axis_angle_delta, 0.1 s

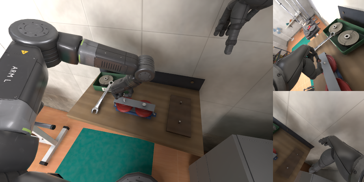R 473 -160 1264, 0 0 -100, 100 0 0, 96, tips 15 -12 123, 21 106 124, 4 106 125, -13 107 122, -28 104 102. L 425 160 979, 0 0 -100, -1 -100 0, 5, tips 18 -33 106, 18 -61 108, 6 -45 62, -10 -43 55, -22 -42 51. Base. Head 14 46. Camera 80 -2 1418, 66 18 -73, 24 -97 -2

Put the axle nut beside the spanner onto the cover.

right position: 0.0 0.0 0.0
left position: 0.0 0.0 -0.3; gripper: 0.0; thumb: 0.0 -0.5 -0.2; index: 0.1 0.6 -0.3; middle: 0.0 0.1 0.1; ring: 0.0 0.0 0.0; little: 0.0 0.0 0.0
base: 0.0 0.0 0.0
